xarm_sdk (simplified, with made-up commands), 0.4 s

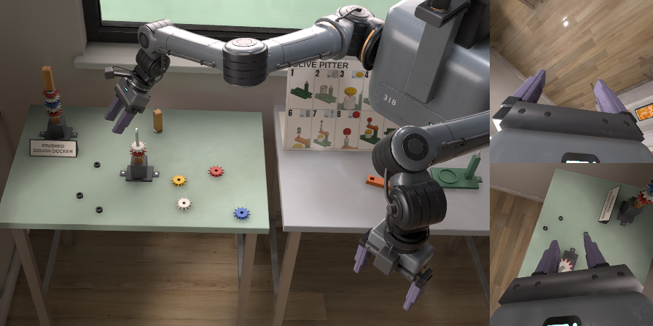R 512 -628 190, 54 -17 -82, -30 -95 0, 47. L 593 245 461, 0 0 -100, 0 100 0, 94. Base. Camera 1263 458 1390, -54 -44 -72, -69 72 7
right.set_servo_cartesian([512.0, -628.0, 190.1, 179.9, -34.5, -17.2])
right.set_gripper_position(422)
left.set_servo_cartesian([593.1, 244.8, 460.7, -180.0, 0.1, 180.0])
left.set_gripper_position(850)
base.move(0.0, 0.0, 0.0)

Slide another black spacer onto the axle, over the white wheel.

right.set_servo_cartesian([541.0, -678.2, 111.8, 180.3, -39.1, -4.4])
right.set_gripper_position(295)
left.set_servo_cartesian([593.0, 244.9, 460.7, -180.0, 0.1, 180.0])
base.move(-0.1, 0.1, 0.0)
